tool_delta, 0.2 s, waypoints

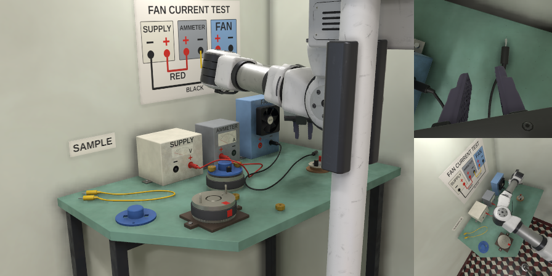R 303 359 1455, 13 89 43, 95 1 -31, 30. Base. Camera 435, -1 24 97, 100 3 0

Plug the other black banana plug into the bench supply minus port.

R499517509488497523500
